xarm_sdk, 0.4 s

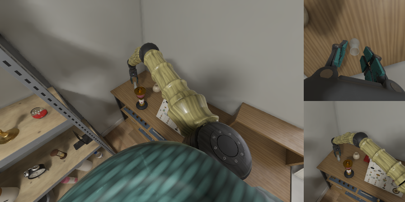R 964 -474 130, 0 0 -100, 49 87 0, 48. Base. Head -39 50. Camera 111 -49 878, 50 -40 -76, -62 -78 0
arm.set_servo_cartesian([963.6, -473.6, 129.8, 179.8, 0.0, 150.9])
arm.set_gripper_position(365)
base.move(0.0, 0.0, 0.0)
head.move(-38.6, 49.8)

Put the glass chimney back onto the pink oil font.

arm.set_servo_cartesian([963.5, -473.9, 105.9, 179.7, 0.2, 151.0])
head.move(-38.5, 49.7)
